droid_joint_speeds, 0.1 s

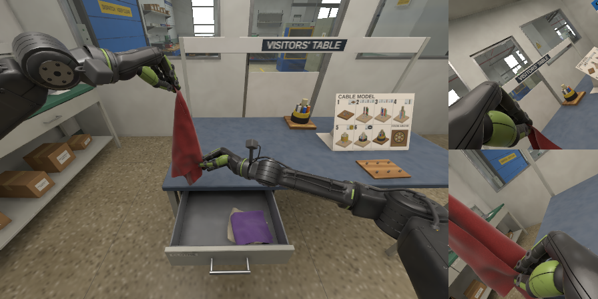R joints 72 34 -84 99 36 -12 120, 537 75 968, -8 96 -26, 100 8 0, 0, tips 14 40 125, 22 49 125, 5 47 125, -13 47 122, -27 49 110. L joints 98 55 -64 105 82 -44 20, 545 127 1217, 50 -43 -75, -58 47 -66, 0, tips 11 -42 124, 19 -49 125, 2 -50 126, -13 -47 122, -28 -49 110. Torso joints 350. Base. Head 0 36. Camera 111 1 1335, 81 0 -59, 0 -100 0

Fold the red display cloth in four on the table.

[0.09, 0.13, -0.01, 0.15, -0.02, -0.19, -0.04, 1.00, 0.000, 0.000, 0.000, 0.000, 0.000, 0.000, 0.000, 0.000, 0.000, 0.000, 0.000, 0.000, 0.000, 0.000, 0.000, 0.01, 0.00, -0.01, 0.00, 0.00, 0.01, 0.01, 1.00, 0.000, 0.000, 0.000, 0.000, 0.000, 0.000, 0.000, 0.000, 0.000, 0.000, 0.000, 0.000, 0.000, 0.000, 0.000, 0.001, 0.000, 0.000, 0.00, 0.00, 0.00]
